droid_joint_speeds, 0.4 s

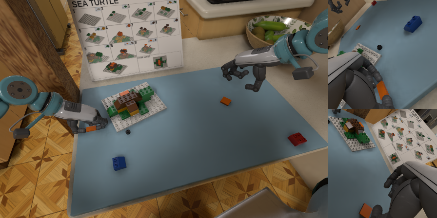R joints 86 102 -72 129 90 -51 4, 430 -379 136, 0 -1 -100, 91 43 0, 26, tips 16 19 106, 16 76 108, 6 44 74. L joints 87 31 -83 82 106 -63 -58, 537 76 14, 0 0 -100, 17 99 0, 19, tips 16 -20 107, 17 -66 107, 7 -43 74. Torso joints 170. Base. Head -24 52. Camera 199 -31 470, 56 -25 -79, -41 -91 0

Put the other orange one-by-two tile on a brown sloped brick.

[0.00, 0.00, 0.00, 0.00, 0.00, 0.00, 0.00, 0.73, 0.000, 0.000, 0.000, 0.000, 0.000, 0.000, 0.000, 0.000, 0.000, 0.00, 0.00, 0.00, 0.00, 0.00, 0.00, 0.00, 0.99, 0.002, -0.020, -0.004, 0.003, 0.012, -0.005, 0.000, 0.002, -0.008, 0.000, 0.000, 0.000, 0.000, 0.00, 0.00]
